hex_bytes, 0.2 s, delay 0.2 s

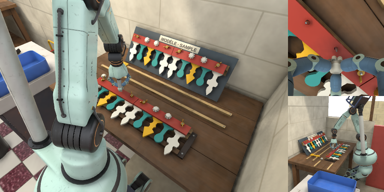R -134 599 652, 0 100 0, 93 0 -38, 17, tips 0 -17 132, 15 8 133, -15 8 133. Base. Camera 676, -1 71 70, 100 2 0

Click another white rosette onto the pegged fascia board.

8247E9855800800800FB5800800800800800800800800800800800800
